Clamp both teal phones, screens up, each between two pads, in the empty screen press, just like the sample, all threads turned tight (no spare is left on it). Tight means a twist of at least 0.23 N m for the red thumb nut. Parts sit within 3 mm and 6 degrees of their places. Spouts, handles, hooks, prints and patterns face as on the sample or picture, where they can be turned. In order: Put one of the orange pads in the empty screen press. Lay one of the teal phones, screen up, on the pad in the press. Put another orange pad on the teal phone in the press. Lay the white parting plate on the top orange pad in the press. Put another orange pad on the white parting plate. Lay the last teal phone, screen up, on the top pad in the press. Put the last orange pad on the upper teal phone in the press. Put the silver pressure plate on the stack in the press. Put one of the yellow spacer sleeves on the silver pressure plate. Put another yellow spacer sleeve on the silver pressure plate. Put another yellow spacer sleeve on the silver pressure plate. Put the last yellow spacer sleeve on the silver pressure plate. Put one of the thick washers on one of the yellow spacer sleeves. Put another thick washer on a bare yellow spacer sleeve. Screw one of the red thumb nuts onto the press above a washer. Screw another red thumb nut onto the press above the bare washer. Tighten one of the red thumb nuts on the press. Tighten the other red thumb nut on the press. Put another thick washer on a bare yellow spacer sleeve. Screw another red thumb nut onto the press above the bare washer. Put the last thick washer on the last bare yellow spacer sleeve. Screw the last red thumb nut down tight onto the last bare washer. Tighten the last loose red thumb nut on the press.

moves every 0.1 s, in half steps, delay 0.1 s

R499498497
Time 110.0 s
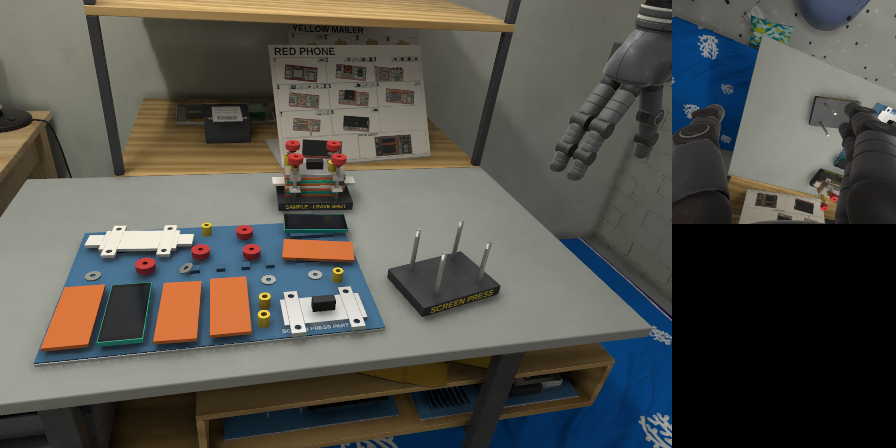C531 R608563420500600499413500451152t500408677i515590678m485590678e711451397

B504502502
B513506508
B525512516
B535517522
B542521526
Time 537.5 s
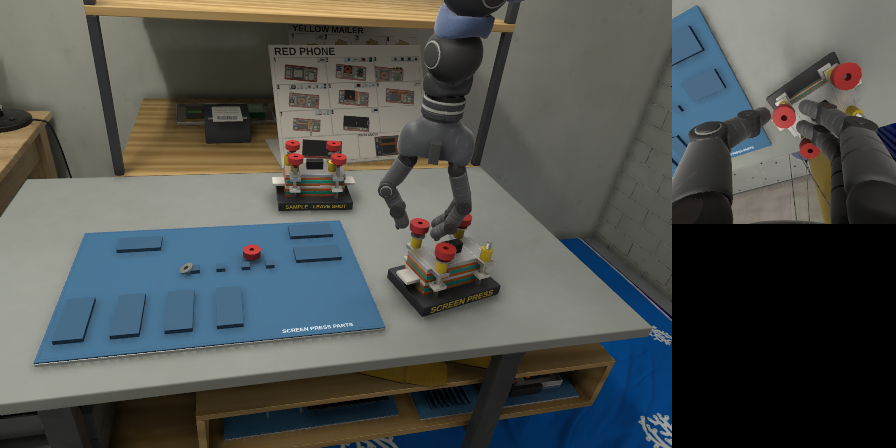C531 R542597420500600500599500488035t500471677i515528678m485528678e638465439

R500498496501400498500
R500496496501400498500
R500496496500398500500e502492497
R501496494500398500500
R503496495500398500500
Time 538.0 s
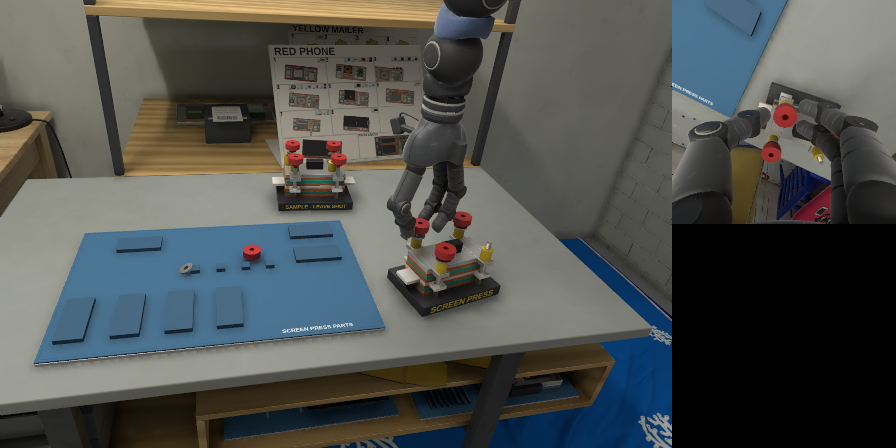C531 R542597419500600500570500571035t500471677i515528678m485528678e637462437

R503498495500400500500e503492495
R502498497500404500500
R500496496501422498500e504512505
R502498497501446498500e514530512
R501498498500472500500
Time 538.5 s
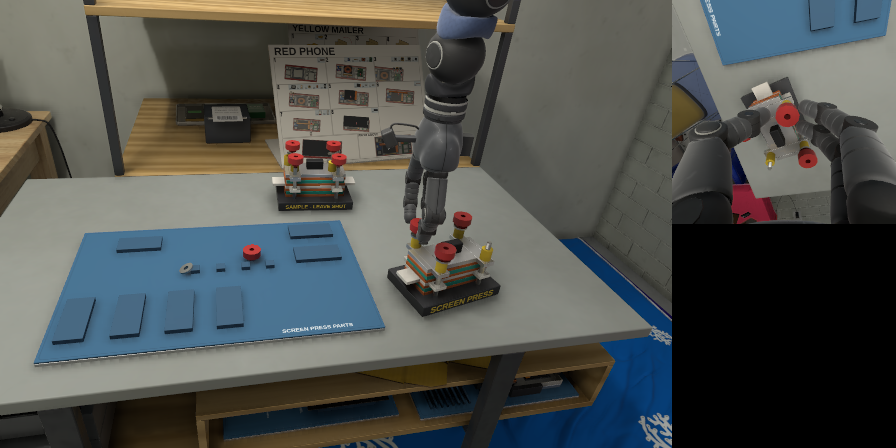C531 R543597418500600500496500600035t500471677i515528678m485528678e637460437

hold
hold
hold
hold
R499498497t500504500i500497500m500498500
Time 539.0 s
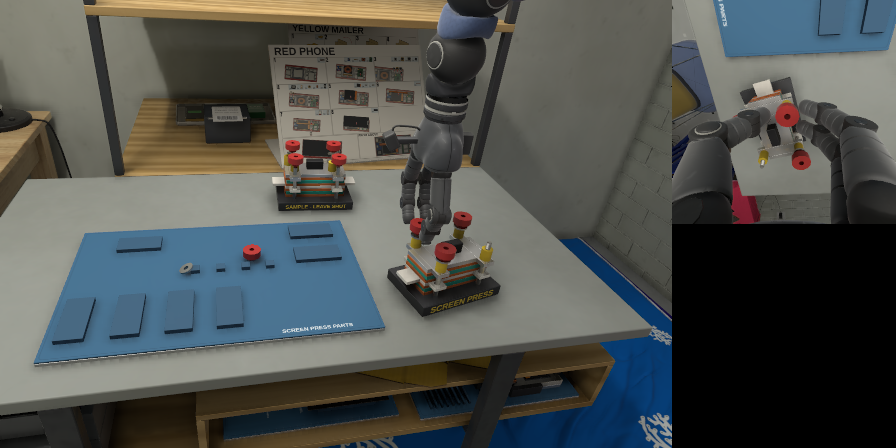C531 R543597419500600500489500599035t500471677i515528678m485528678e638463437

R498498499500502500500t500505500i500495500m500496500
Rt500505500
R499498497500502500500t500505500i500495500m500496500
R499498497500504500500t500505500i500495500m500496500
R499498497500508500500t500505500i500500501m500496500
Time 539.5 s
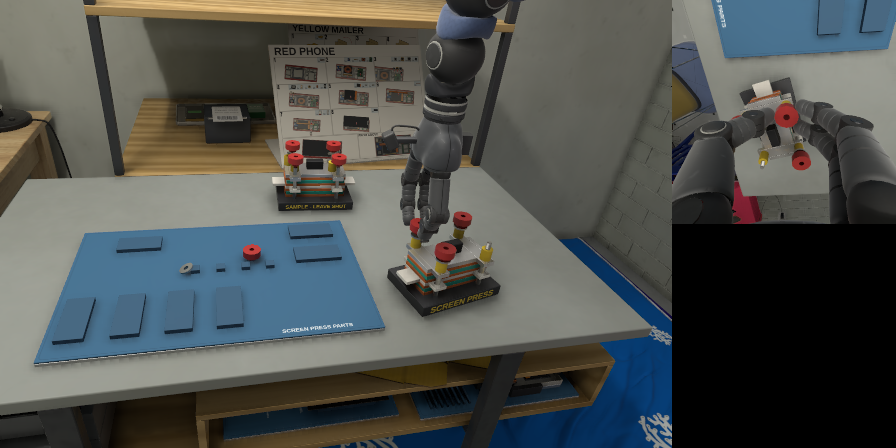C531 R543597419500600500490500600024t500477677i515524678m485524678e638463438

R499496497500516500500t500500499i500501500m500496501
R497498496502530501500t500500499m500496500
R497498498502558501500t500505498i500495498m500499499
R497498498500584500500t500511497i500491498m500496498
R497498498500594500500t500514496i500489497m500493497e503514506
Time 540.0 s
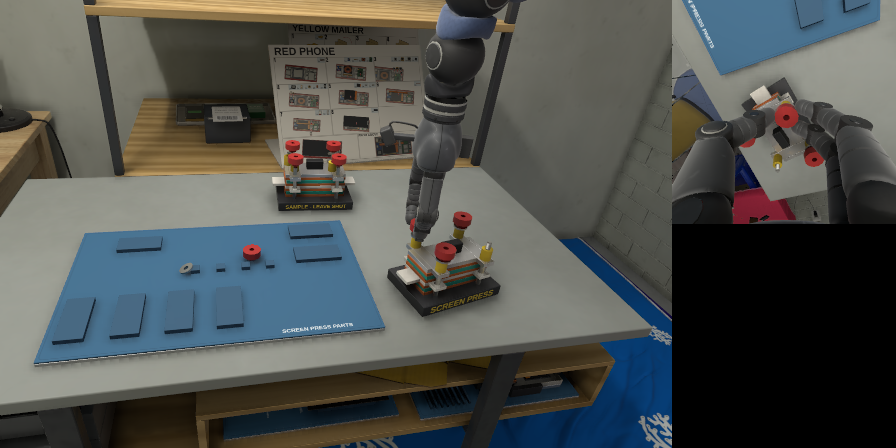C531 R542597419500600500523500597021t500478676i515523678m485521678e638464438

R498496499500596500500t500514495i500489497m500491497
R497496501500598500500t500515494i500488496m500490496e506514506
R499498502500602500500
R499496502500602500500m500491497e507512504
R501496503502602501500
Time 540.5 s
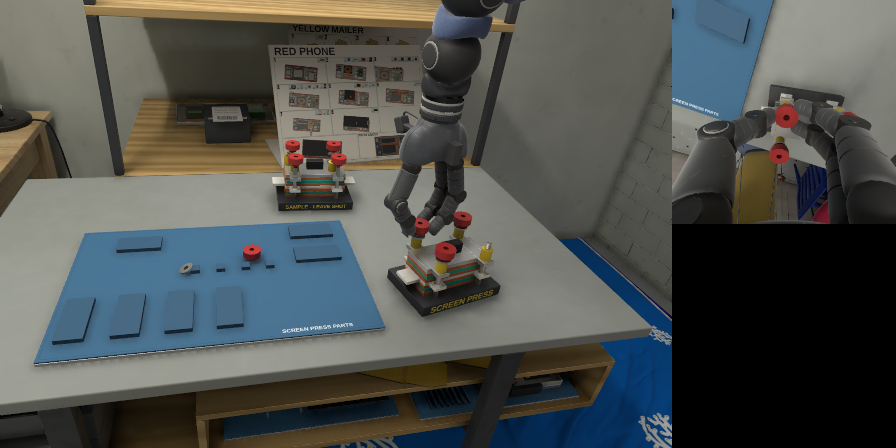C531 R542598419500600500590500543019t500480676i515522678m485520677e638468440

R502496501502602501500e511512504
R502498501500602500500
R503498502500602500500e509514505
R503496502500602500500
R504496500500602500500e510514503
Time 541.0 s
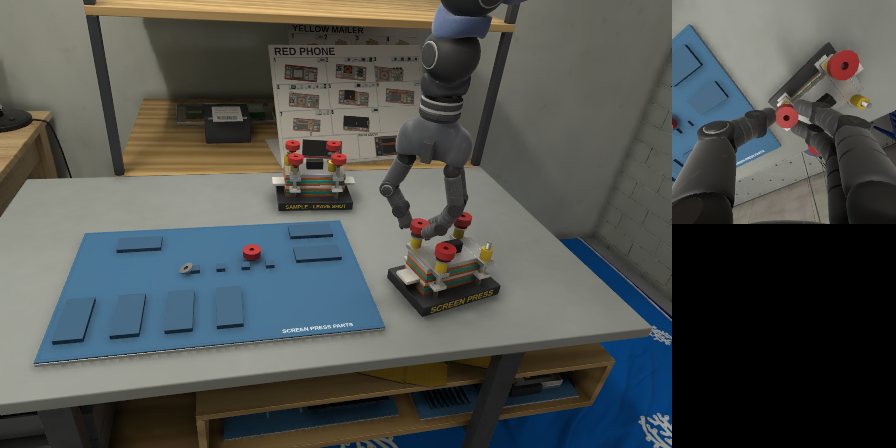C531 R541598420500600500589500454019t500480676i515521678m485520677e639471440

R504498500500600500500
R505498498500600500500e510512503
R505496498500598500500
R506496497500596500500
R506498497500596500500e512512502
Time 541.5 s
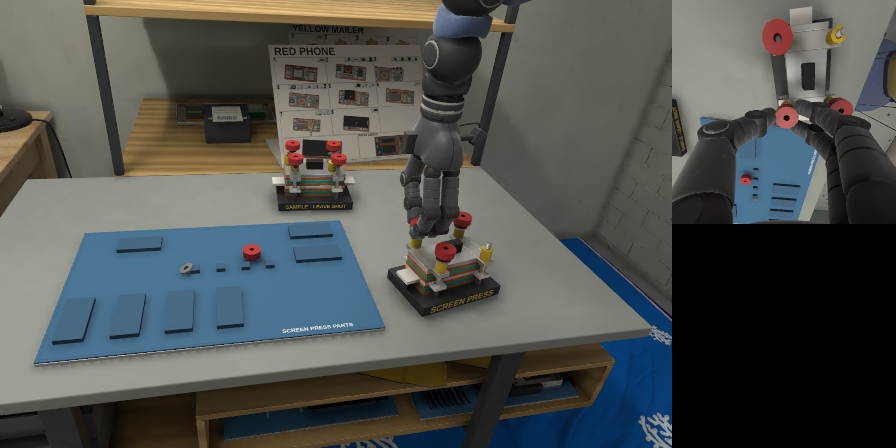C531 R542598420500600500519500402019t500480676i515521678m485520677e641473441

R506498497500598500500
R506496494500598500500
R506496494500598500500e508512502
R506498494500598500500e506508501
R504496493500598500500e505510503
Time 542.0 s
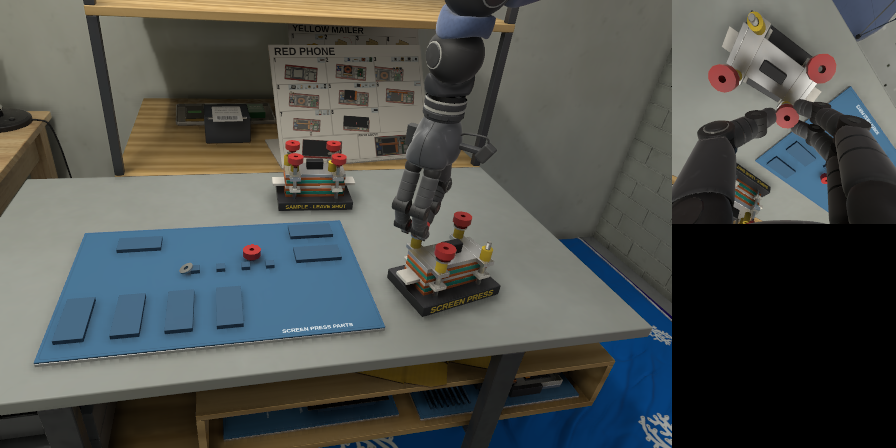C531 R543598420500600500436500423019t500480676i515522678m485521678e642476442

R504496493500598500500e505512503
R502498492500596500500e505512503
R502496492500596500500e505512503
R501496494500596500500e505512503
R499498493500598500500t500514495m500489496
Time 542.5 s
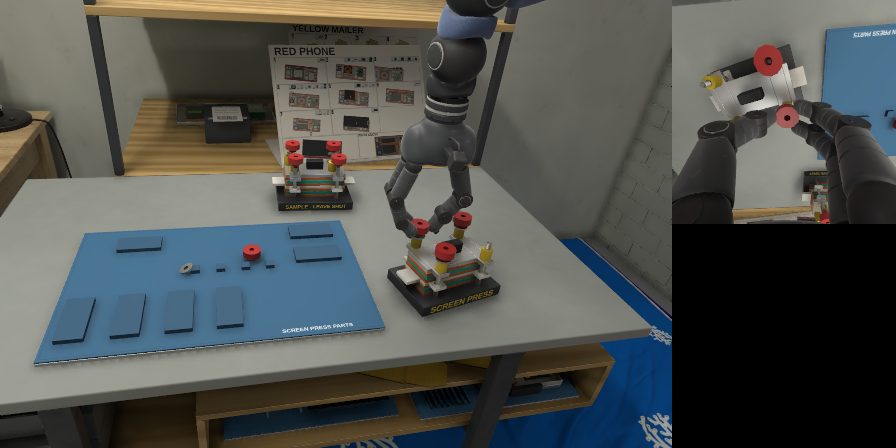C531 R543598420500600500400500501019t500480676i515522678m485521678e643478442

R499498493500598500500e507510504
R498498495499586502500e503498499
R498496495500562500500e500480496
R498496495500536500500e497478494
hold
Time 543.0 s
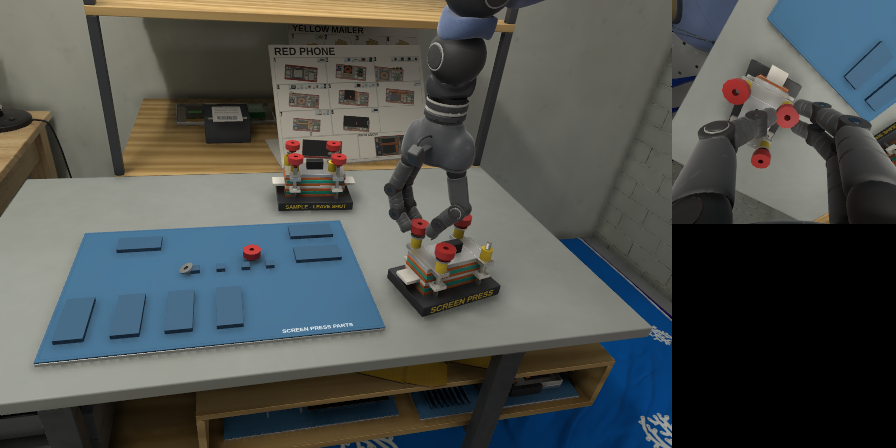C531 R543598419500600500425500566018t500480676i515522678m485521678e642477442

R499496497
R499498497500500500500
Rt500511496i500490497m500491497
Rt500509497i500492498m500493497
Rt500505499i500496499m500496499
Rt500501500i500499500m500499500
R499496497500498500500t500499500i500501500m500501500
Rt500498500i500503500m500503500
R499498497500488500500t500497500i500504500m500504500
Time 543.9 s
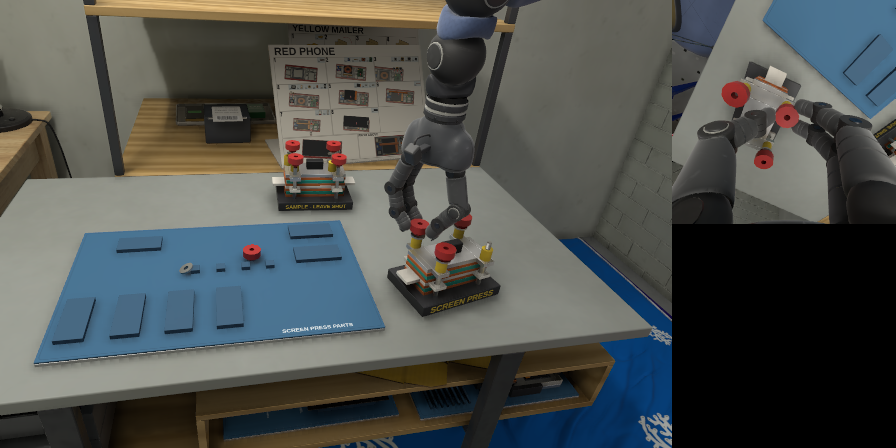C531 R543598419500600500427500568022t500478677i515523678m485522678e642475442

R501498498500474500500t500492500i500506500m500506500
R501498498500452500500m500506500e504498497
R501496498501428498500i500501500m500502500
R501496498501410498500e501494498
R500496500500404500500
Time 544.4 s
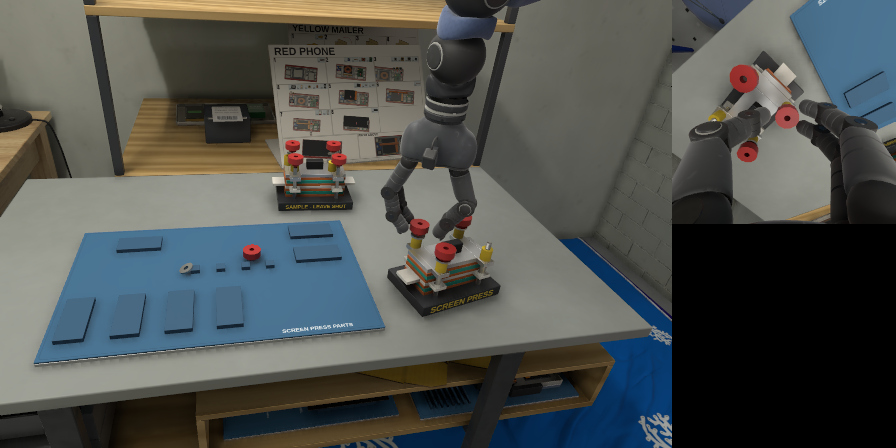C531 R543598419500600500406500533036t500470677i515529678m485528678e642475441

R500498500500404500500e505494498
R500498500500404500500
R500496500503402499500e499492497
R498498499501402498500
R498496499500404500500e500492496
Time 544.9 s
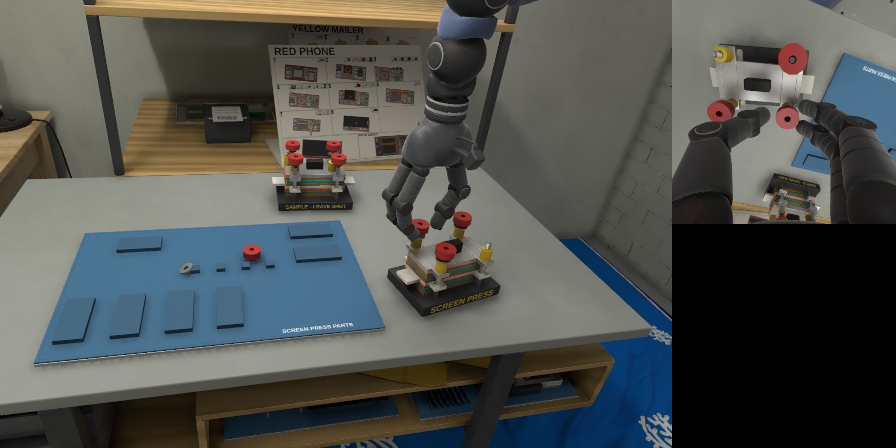C531 R543598420500600501415500448035t500470677i515528678m485528678e641472441

R498498499500404500500
R498496499500404500500e497492496
R497496498501404498500
R496496500503402499500e497492498
R497498498500402500500
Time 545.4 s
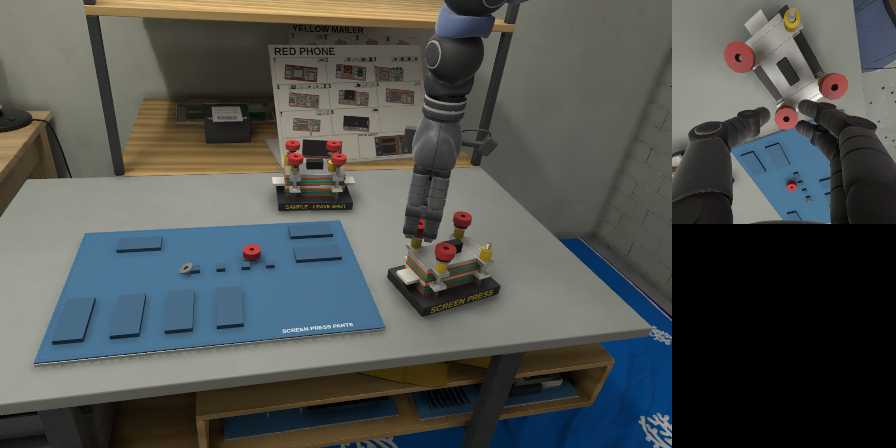C531 R543598420500600500486500401035t500470677i515528678m485528678e640469440

R497498496500400500500e499492497
R497498496500400500500
R497496496503400499500e497490496
R497498496501400498500
R497496496500398500500e496492495
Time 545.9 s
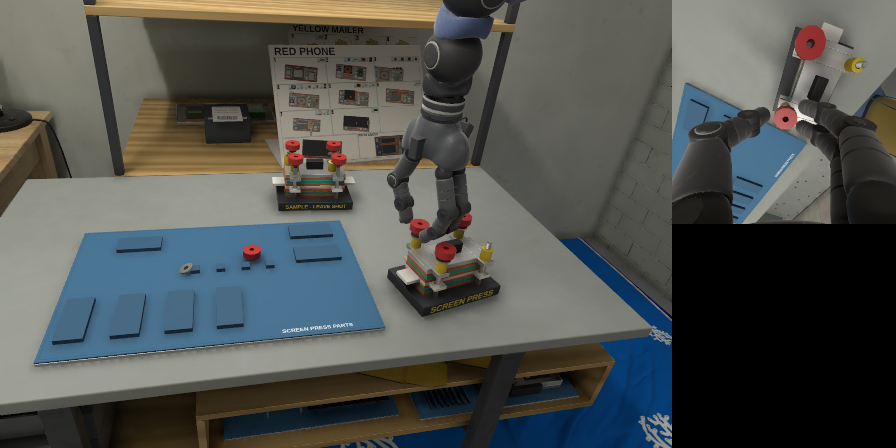C531 R542598420500600500569500428035t500470677i515528678m485528678e639467439

R497496496500398500500
R498496495500400500500e497490496
R499498493500400500500
R499498493500400500500e497490496
R501498494501400498500
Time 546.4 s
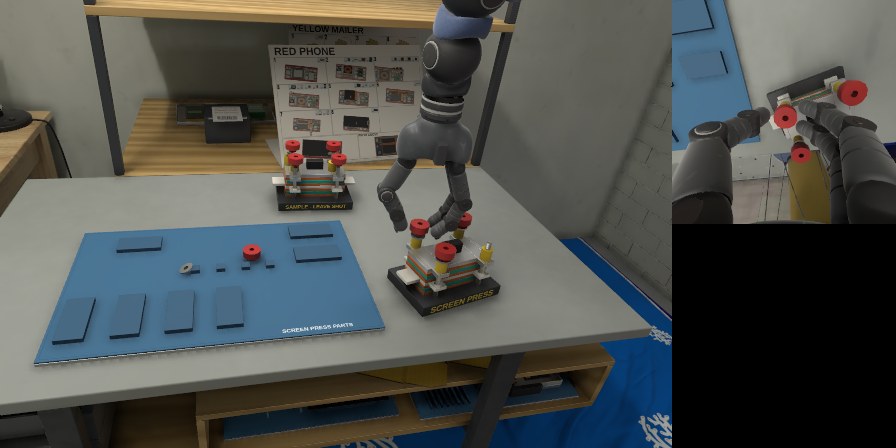C531 R542598420500600500599500512035t500470677i515528678m485528678e637463438

R500496496501398498500
R500498496500398500500e500494496
R500498496500400500500
R501496494500398500500e503488495
R503496495500400500500
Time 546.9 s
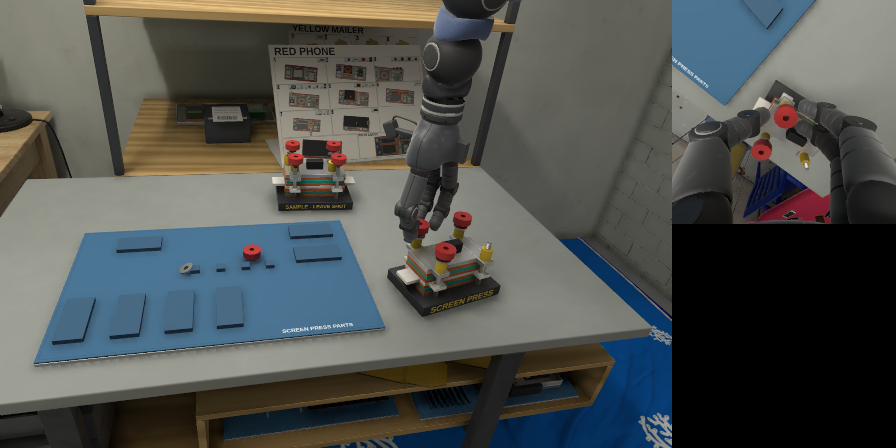C531 R542598419500600500551500586035t500470677i515528678m485528678e636460436

R502496497500412500500
R502498497500434500500e511522509
R501498498500460500500e514532512
hold
hold
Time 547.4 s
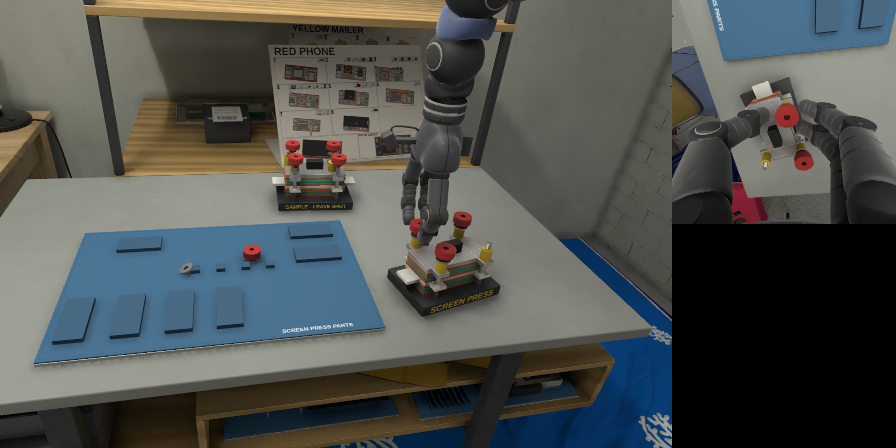C531 R543598419500600500493500600035t500470677i515528678m485528678e637461437

hold
hold
hold
Rt500506499i500494499m500495500e506516506
R499496497e507528508
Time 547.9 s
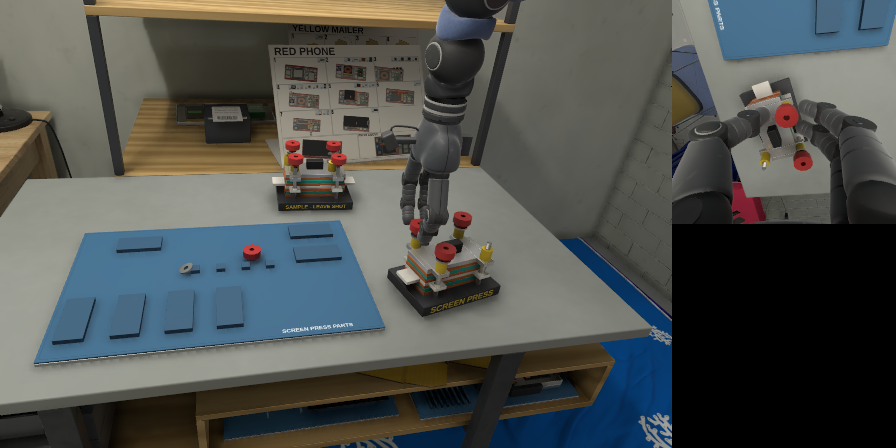C531 R543598419500600500493500600035t500470677i515528678m485527678e637462437

R499498497t500506500i500495500m500495500e510530510
R497498496502502501500t500504500i500499500m500495500e509526509
R499496497500504500500t500504500i500501500m500495500e506518506
R499496497500506500500t500505500m500501500e505512503
R499498497500516500500t500502499i500498499m500498499
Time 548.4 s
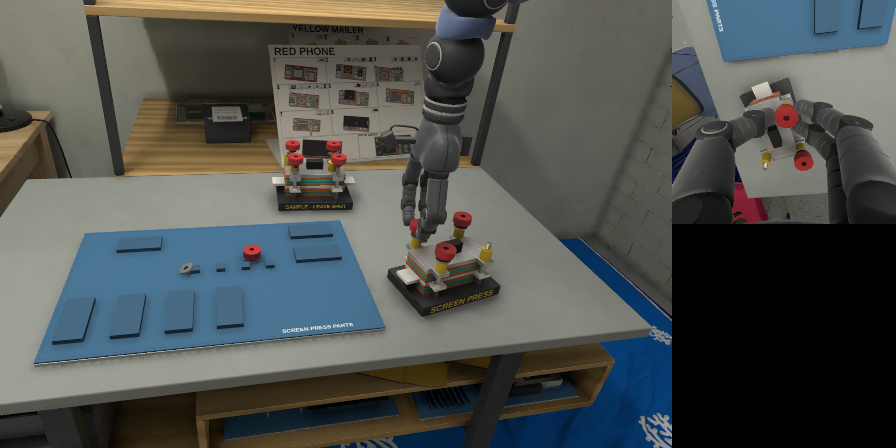C531 R542598419500600500495500600023t500478677i515524678m485522678e639467439

R499498497500532500500t500507497i500493498m500494497
R497498498500558500500t500511495i500489497m500489496
R497496498500582500500t500509497i500492498m500491498e503510504
R497496498502594501500t500510496m500492498
R496496500502598501500t500511496i500492498m500491498
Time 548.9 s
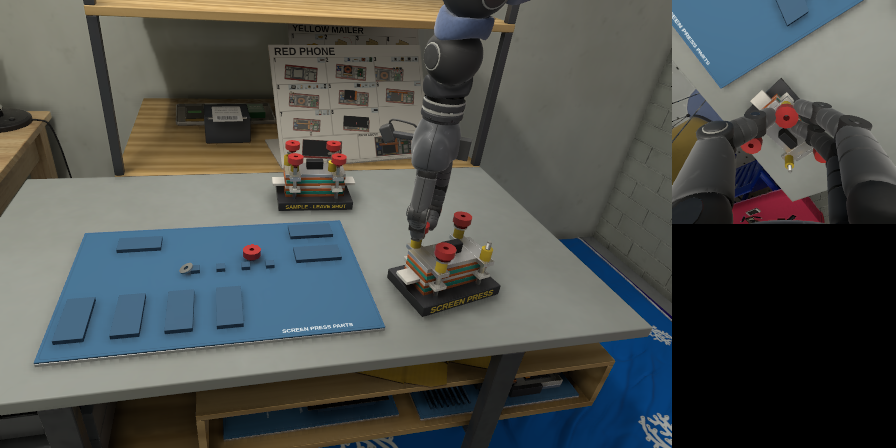C531 R542598419500600500542500591020t500479676i515522677m485520678e639468440

R497496501500598500500t500513495i500490497m500490497e504514505
R497496501500600500500
R497496501500600500500i500491497e507512504
R499496502499604502500
R499496502502602501500e509516505
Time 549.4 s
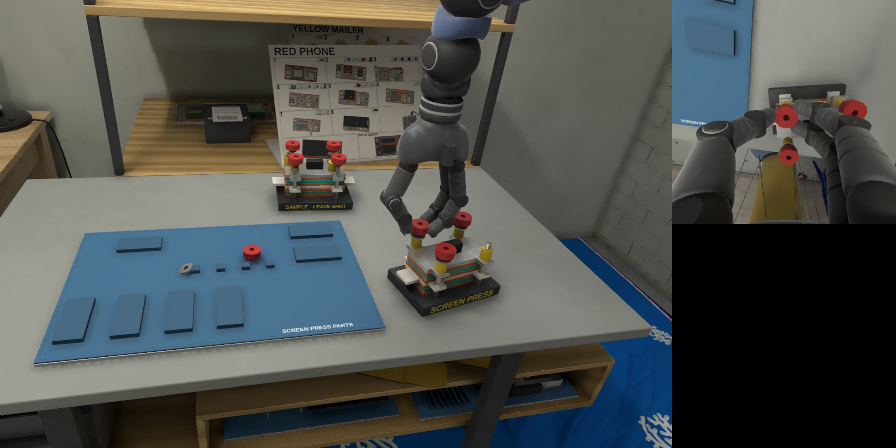C531 R542598419500600500597500523019t500479676i515521677m485520678e639471441

R502496501502600501500e506506501
R500496500500598500500e504492497
R502496501500600500500
R502496501500600500500e508506502
R503498499500600500500
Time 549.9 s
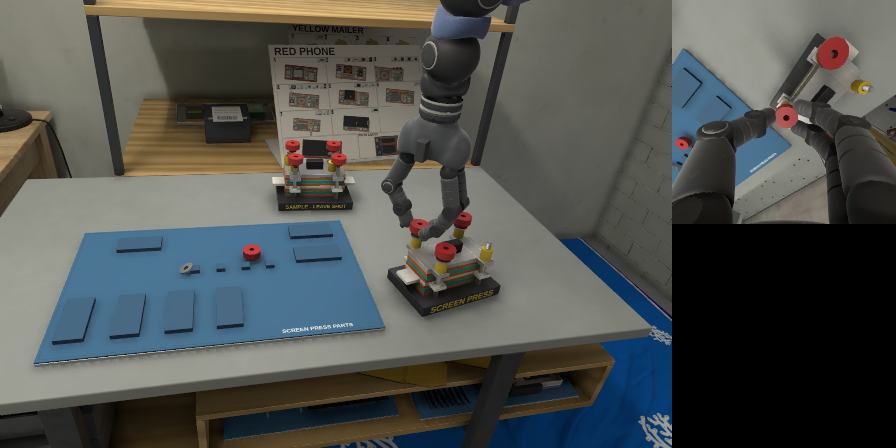C531 R542598420500600500578500437019t500479676i515521677m485520678e640472441

R504496500502600501500e512510502
R504496500502598501500
R504496497500596500500e510514503
R504496497500598500500
R505498496500598500500e508510502
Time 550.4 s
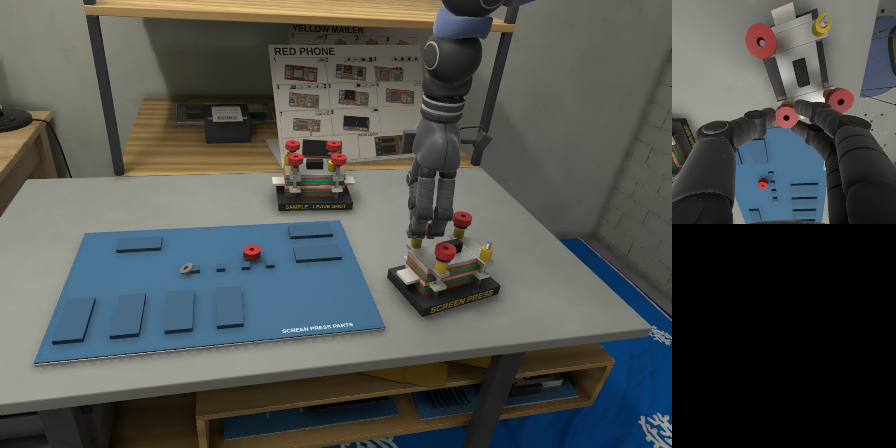C531 R542598420500600500499500400019t500479676i515521677m485520678e641475442

R505496496500596500500
R505496496500596500500
R503498495500598500500e510512503
R503496495500598500500
R502496492500598500500e503508502
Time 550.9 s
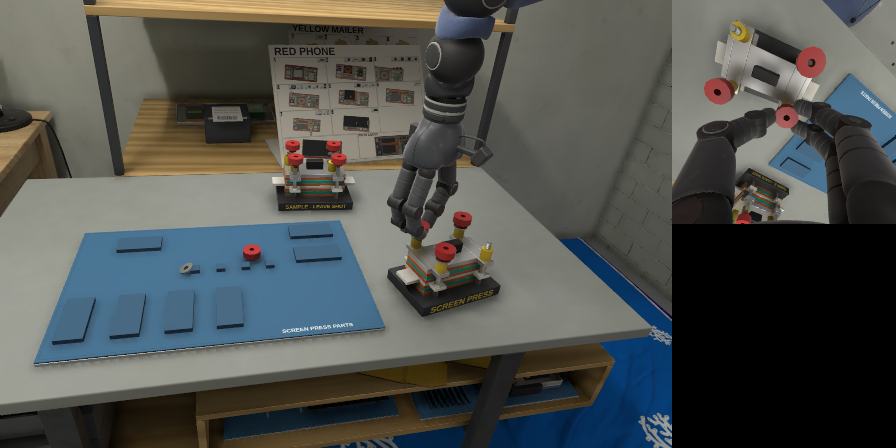C531 R543598420500600500422500437019t500479676i515521677m485520678e642477442

R501498494500598500500e505510503
R501498494500598500500
R501496494500596500500e505512503
R499498493500596500500
R499498493500598500500e503510502
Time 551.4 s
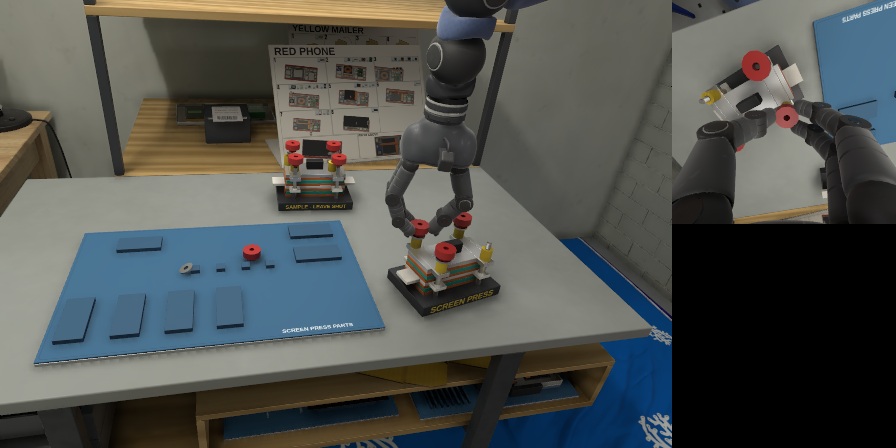C531 R543598420500600500402500520019t500480676i515521677m485520678e643479443

R498496495500588500500e504500500
R498496495500564500500e499490497
R498496495500538500500
R499496497500518500500
Rt500511496i500492498
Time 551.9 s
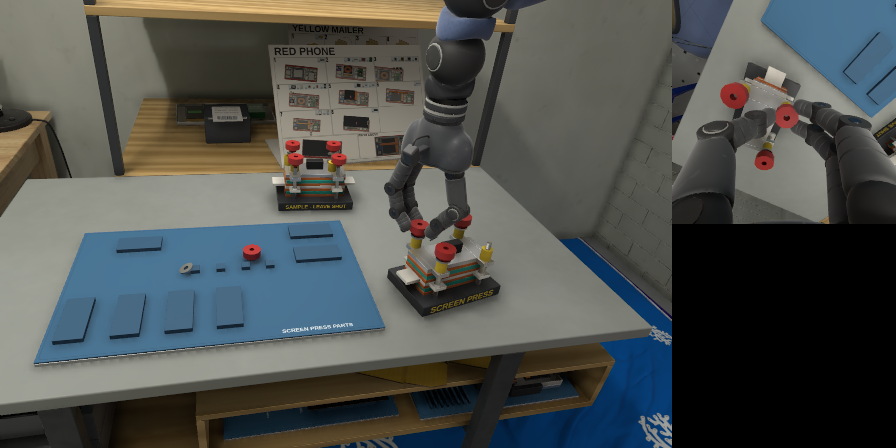C531 R543598419500600500430500571019t500480676i515521677m485520678e642478443

Rt500510496i500493498m500492497
Rt500508497i500494498m500493497
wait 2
Rm500493498
Rt500507497i500495498m500494498
Rt500503499i500498499m500498499
R499498497500498500500t500499500i500501500m500501500
Rt500498500i500502500m500502500
R500498496500496500500t500497500i500503500m500503500
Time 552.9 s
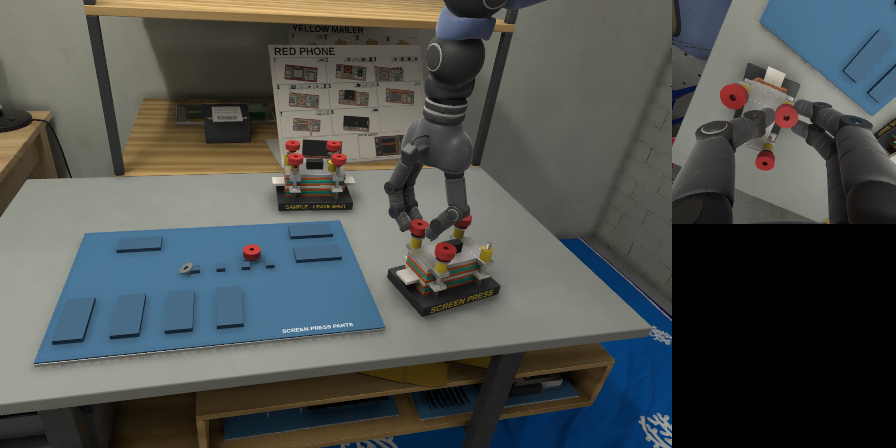C531 R543598419500600500430500571022t500478676i515523678m485521678e642479443

R499498497500484500500t500496500i500504500m500504500
R499498497500470500500t500495500i500506500m500506500
R501496498500446500500t500496500i500503500e504494497
R501496498501420498500t500497500m500503500
R501496498503406499500
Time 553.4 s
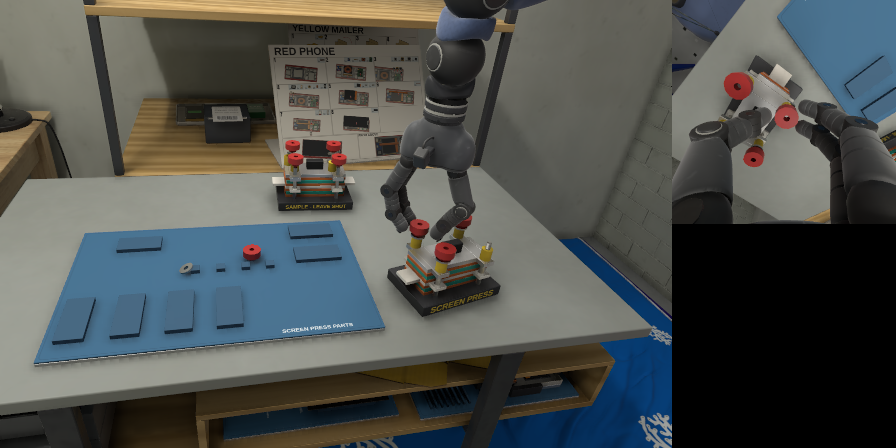C531 R543598419500600500412500547034t500472676i515528678m485528678e642478442

R500498500500404500500e506494497
R502498501500404500500
R499496502501404498500
R498496499501402498500e500498500
R497496498500404500500e499494497
